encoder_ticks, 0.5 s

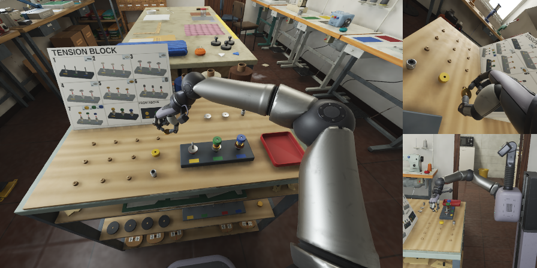R joints 114 26 71 84 -51 -51 -17, 517 63 79, -11 4 -99, 40 92 -1, 10, tips 14 23 91, 15 54 92, 5 38 53, -8 35 47. Torso joints 618. Base. Head -7 47. Camera 130 -11 471, 68 -8 -73, -12 -99 0
3348,2343,2853,3008,1465,1471,1857,10,14,23,91,15,54,92,5,38,53,-8,35,47,618,0,0,2048,1970,2582

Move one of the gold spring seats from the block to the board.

3247,2210,2864,2840,1448,1495,1816,0,14,29,88,16,47,89,5,38,53,-8,36,47,619,0,0,2048,1970,2582
